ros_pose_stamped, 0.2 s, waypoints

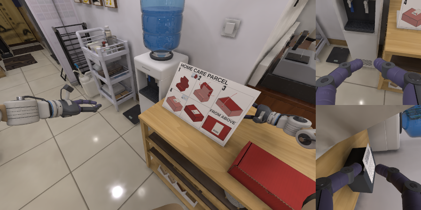R 466 -570 112, 91 33 -25, 30 -9 95, 20, tips 0 -18 146, 0 18 147. L 576 136 197, 57 -62 -53, -74 -67 0, 16, tips 0 16 146, 0 -16 147. Base. Camera 101 -24 582, 70 -19 -68, -27 -96 0
right_pose: {position: {x: 0.4660, y: -0.5702, z: 0.1116}, orientation: {x: 0.514, y: 0.602, z: 0.532, w: 0.302}}
right_gripper: {position: 0.0199}
right_thumb: {thumb_x: 0.0000, thumb_y: -0.0185, thumb_z: 0.1460}
right_index: {index_x: 0.0000, index_y: 0.0180, index_z: 0.1466}
left_pose: {position: {x: 0.5763, y: 0.1356, z: 0.1969}, orientation: {x: 0.801, y: -0.353, z: 0.442, w: 0.195}}
left_gripper: {position: 0.0157}
left_thumb: {thumb_x: 0.0000, thumb_y: 0.0163, thumb_z: 0.1460}
left_index: {index_x: 0.0000, index_y: -0.0160, index_z: 0.1466}
base: {forward: 0.0000, left: 0.0000, turn_left: 0.000}

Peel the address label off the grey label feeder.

right_pose: {position: {x: 0.4922, y: -0.5792, z: 0.0898}, orientation: {x: 0.513, y: 0.615, z: 0.525, w: 0.288}}
right_index: {index_x: 0.0000, index_y: 0.0175, index_z: 0.1464}
left_pose: {position: {x: 0.5765, y: 0.1351, z: 0.1969}, orientation: {x: 0.801, y: -0.353, z: 0.442, w: 0.196}}
left_gripper: {position: 0.0155}
left_thumb: {thumb_x: 0.0000, thumb_y: 0.0161, thumb_z: 0.1459}
left_index: {index_x: 0.0000, index_y: -0.0165, index_z: 0.1472}
base: {forward: 0.0000, left: 0.0000, turn_left: -0.001}
